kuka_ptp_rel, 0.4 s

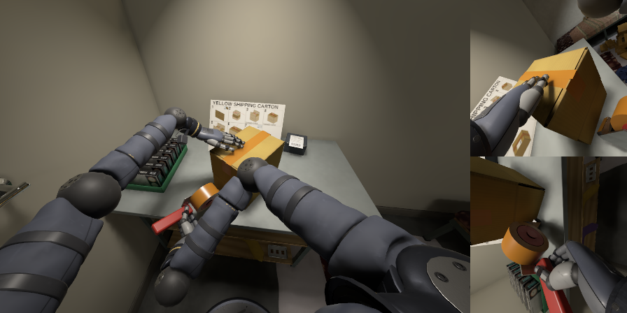R joints 75 -7 -121 107 -160 113 95, 452 49 889, 98 19 6, 16 -53 -83, 3, tips 36 40 120, 17 66 126, 4 51 121, -12 55 120, -27 59 109. L joints 81 -4 -71 36 110 -71 -65, 617 -126 971, -2 -16 -99, 14 98 -16, 31, tips 55 -104 74, 27 -144 96, 2 -156 99, -18 -145 97, -40 -125 83. Torso joints 678. Base. Head -19 41. Camera 129 -27 1397, 71 -24 -66, -33 -95 0

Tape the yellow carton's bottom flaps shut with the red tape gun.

R: PTP_REL {A1 -3.18, A2 0.94, A3 0.34, A4 -1.71, A5 -3.54, A6 -0.27, A7 -1.93}
R: GRIP(0.4)
R: SET_thumb({thumb_x -7.4, thumb_y 0.7, thumb_z -0.4})
R: SET_index({index_x -0.4, index_y 1.5, index_z 0.9})
R: SET_middle({middle_x 0.9, middle_y -0.6, middle_z -0.3})
R: SET_ring({ring_x 0.0, ring_y -0.9, ring_z 0.4})
R: SET_little({little_x 0.0, little_y -1.4, little_z -0.4})
L: PTP_REL {A1 -0.11, A2 -0.11, A3 0.01, A4 -0.31, A5 0.00, A6 0.02, A7 -0.28}
L: GRIP(16.0)
L: SET_index({index_x -0.3, index_y 0.5, index_z 1.0})
L: SET_middle({middle_x 1.8, middle_y 1.8, middle_z 1.8})
L: SET_ring({ring_x 0.2, ring_y 1.3, ring_z 1.5})
SET_torso({t1 1.1})
